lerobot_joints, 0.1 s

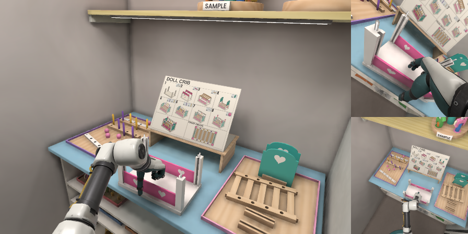R joints 24 -4 84 -18 -72 23, 573 -238 69, 1 0 -100, 93 -37 1, 83, tips 15 -3 125, 24 96 126, 7 95 126, -10 40 66, -21 39 60. Torso joints 351. Base. Camera -38 -387 601, 91 9 -40, 12 -99 3
{"j1.pos": 24.3, "j2.pos": -4.2, "j3.pos": 84.5, "j4.pos": -17.8, "j5.pos": -71.6, "j6.pos": 22.6, "grip.pos": 87, "thumb_x.pos": 15.1, "thumb_y.pos": -2.6, "thumb_z.pos": 124.7, "index_x.pos": 24.1, "index_y.pos": 95.6, "index_z.pos": 125.8, "middle_x.pos": 6.6, "middle_y.pos": 95.4, "middle_z.pos": 125.5, "ring_x.pos": -9.9, "ring_y.pos": 40.2, "ring_z.pos": 65.8, "little_x.pos": -21.1, "little_y.pos": 38.8, "little_z.pos": 59.8, "t1.pos": 351.3, "forward.pos": 0.0, "left.pos": 0.0, "turn_left.pos": 0.0}

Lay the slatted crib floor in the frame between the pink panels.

{"j1.pos": 26.2, "j2.pos": -3.1, "j3.pos": 90.8, "j4.pos": -14.5, "j5.pos": -79.0, "j6.pos": 18.6, "grip.pos": 87, "thumb_x.pos": 15.2, "thumb_y.pos": -2.5, "thumb_z.pos": 124.7, "index_x.pos": 24.2, "index_y.pos": 95.7, "index_z.pos": 125.7, "middle_x.pos": 6.7, "middle_y.pos": 95.6, "middle_z.pos": 125.5, "ring_x.pos": -9.9, "ring_y.pos": 40.2, "ring_z.pos": 65.9, "little_x.pos": -21.6, "little_y.pos": 38.9, "little_z.pos": 59.2, "t1.pos": 351.3, "forward.pos": 0.0, "left.pos": 0.0, "turn_left.pos": 0.0}
